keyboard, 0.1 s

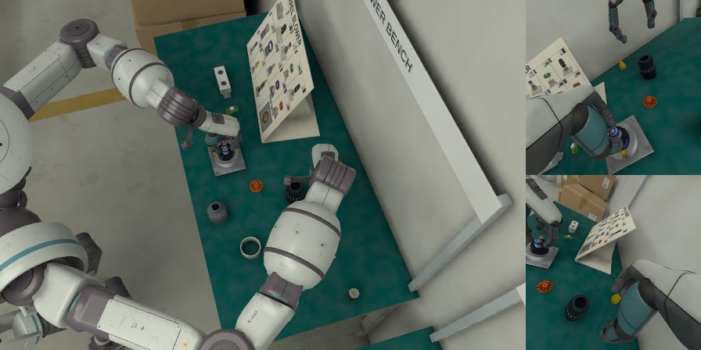R 134 1183 600, 0 100 -1, 14 1 99, 73, tips 21 11 153, 30 104 155, 5 105 155. L -136 1259 743, -4 100 -1, -96 -4 -28, 14, tips 22 -33 153, 23 -79 155, 9 -55 80. Base. Camera 1340, -2 89 46, 100 2 0

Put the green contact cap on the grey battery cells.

L> r9 z9 thumb 0 -1 0 middle 0 0 -2
